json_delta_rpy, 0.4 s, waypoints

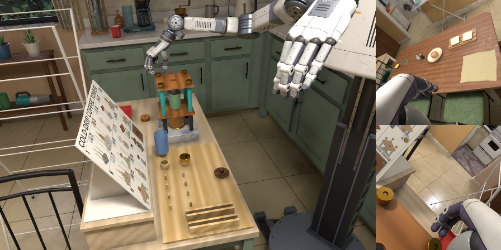R 324 -739 306, 1 1 -100, 96 -28 1, 33, tips 14 23 124, 24 70 125, 7 71 125, -10 40 62, -22 40 55. L 539 57 562, 0 0 -100, -100 0 0, 96, tips 15 12 123, 21 -106 124, 4 -106 125, -13 -107 122, -28 -104 102. Base. Camera 999 305 773, -53 -67 -52, -76 64 -5

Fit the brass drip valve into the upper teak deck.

{"right": {"position": {"x": 42.7, "y": 65.9, "z": 32.4}, "rotation": {"roll": -0.9, "pitch": 0.5, "yaw": 0.1}, "grip": 0.54, "thumb": {"thumb_x": 0.6, "thumb_y": -9.1, "thumb_z": 1.0}, "index": {"index_x": -0.8, "index_y": 9.6, "index_z": 0.7}, "middle": {"middle_x": -0.8, "middle_y": 10.3, "middle_z": 0.0}, "ring": {"ring_x": 0.0, "ring_y": 0.0, "ring_z": 2.0}, "little": {"little_x": 1.0, "little_y": -0.3, "little_z": 2.3}}, "left": {"position": {"x": 0.0, "y": 0.2, "z": 0.1}}}
